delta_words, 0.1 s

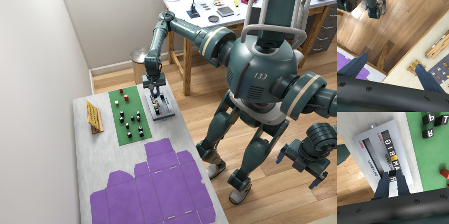R -106 952 913, 0 100 0, -99 -1 -17, 17. L 387 790 384, 0 100 0, 66 0 -75, 110. Base. Camera 1031, -3 77 64, 100 4 0

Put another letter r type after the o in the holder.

R right 27 down 1 away 15 ccw 5 close 8 L right 0 B500500500
